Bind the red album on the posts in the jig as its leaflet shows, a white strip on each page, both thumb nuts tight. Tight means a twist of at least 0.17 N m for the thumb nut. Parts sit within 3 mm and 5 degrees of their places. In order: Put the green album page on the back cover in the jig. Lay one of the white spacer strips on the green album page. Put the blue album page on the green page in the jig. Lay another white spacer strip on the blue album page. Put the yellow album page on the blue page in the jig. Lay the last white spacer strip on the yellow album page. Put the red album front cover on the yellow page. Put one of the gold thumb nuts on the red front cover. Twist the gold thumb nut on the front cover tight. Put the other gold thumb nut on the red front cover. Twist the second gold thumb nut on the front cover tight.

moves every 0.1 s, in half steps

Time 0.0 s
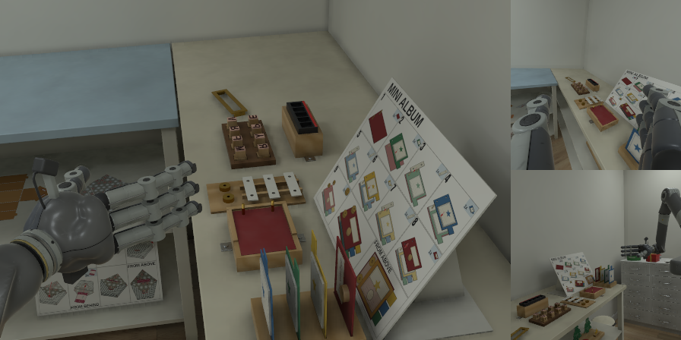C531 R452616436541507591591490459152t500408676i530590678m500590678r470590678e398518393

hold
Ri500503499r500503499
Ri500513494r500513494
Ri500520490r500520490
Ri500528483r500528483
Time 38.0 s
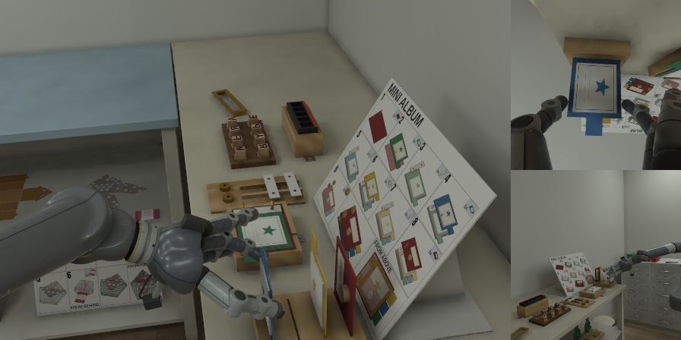C531 R497656431586549515483500599094t500439676i530620661m500556678r470623659e376609345

Rt500503500m500496500
Rt500502500
Rt500499500i500500499m500495500r500502498
Rt500502500i500496503m500492500r500498502
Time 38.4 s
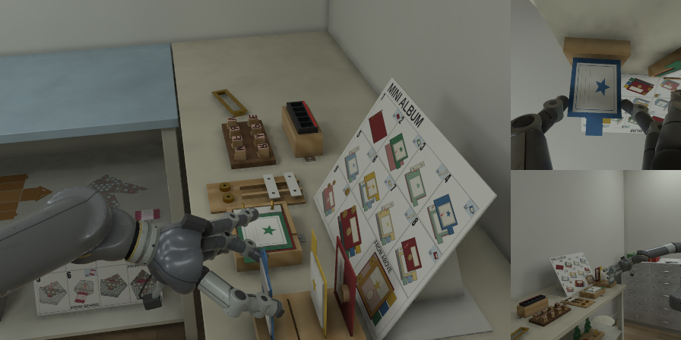C531 R497656431586549515483500599091t500440676i530623658m500555678r470622660e376609345

Rt500503500i500493506r500494505
Rt500506500i500492506m500492500r500493506
Ri500492506r500493505
Rt500506500i500492506m500492500
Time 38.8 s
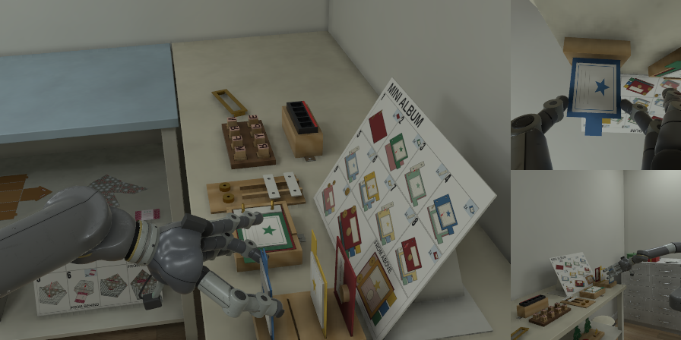C531 R497656431586549515483500599090t500440676i530614665m500553678r470613667e376609345

Ri500492505r500497502
Ri500492505r500494504
R500496500i500493505r500494504
R498486499i500492504
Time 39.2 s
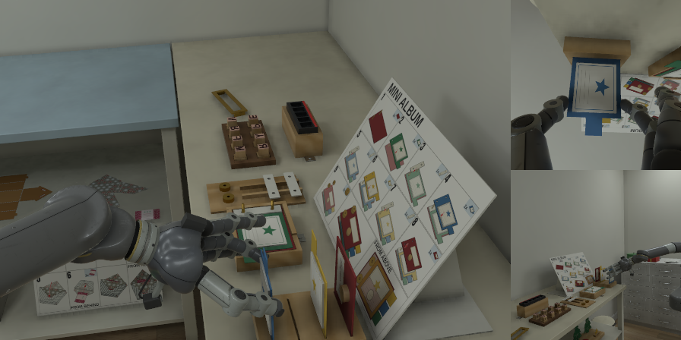C531 R497656431586549515483500599089t500440676i530606671m500553678r470607670e376609345

R498474499e493490502
R500466500i500498501r500498501e494486505
R501462504501502503500i500499500r500498501e498478508
R498464512503504505500e504472514
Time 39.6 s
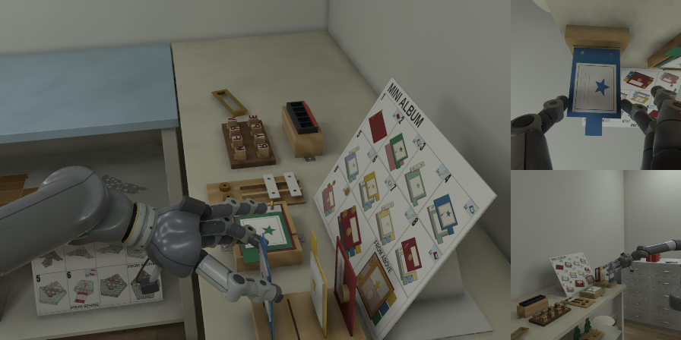C531 R497648432586550514484499599089t500440676i530600673m500553678r470605672e375605345

R496466528506508508500r500498501
R495468549510512514500
R493474571516520522500
R489480589522526530500r500498501
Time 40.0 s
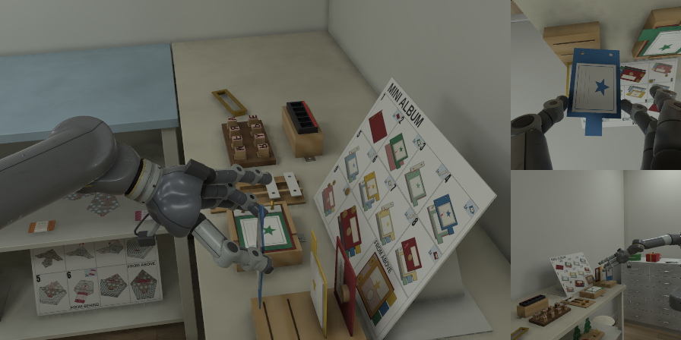C531 R495642444580559510497487599089t500440676i530599674m500553678r470603672e383596353

R490488593525528535500
R494496580524530537500e579470570
R498502560524530537500r500498501
R504508541527530535500
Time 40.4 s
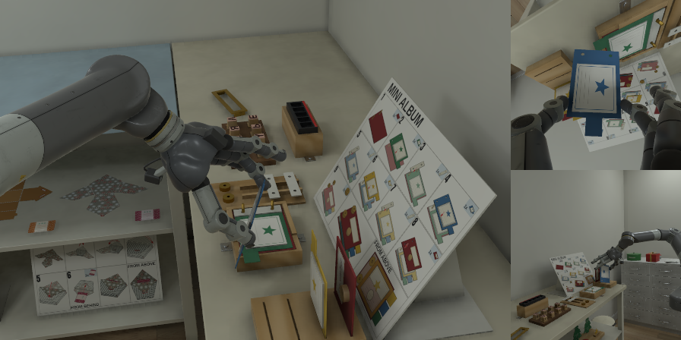C531 R494642460563577506526472592089t500440676i530599673m500553678r470601673e399588368

R508512528527530535500
R511514518527530535500
R514516517526530537500e547526525
R514514517527530535500e545532522
